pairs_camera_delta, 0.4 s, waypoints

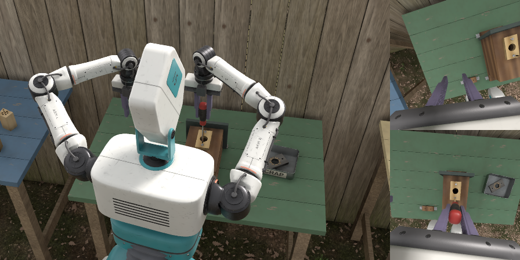R 30 -58 1783, 0 73 69, 97 17 -17, 29. L -236 -59 1853, 0 72 69, 96 21 -21, 46. Base. Camera 1489, 0 -73 -69

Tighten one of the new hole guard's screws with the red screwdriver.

R: position x=+0 y=+10 z=+10 rotation rx=-0.1 ry=+12.4 rz=+11.5 grip=-29 | L: position x=+0 y=-1 z=+1 rotation rx=-0.2 ry=+0.1 rz=-0.1 | base forward=+0 left=+0 turn_left=+0.0
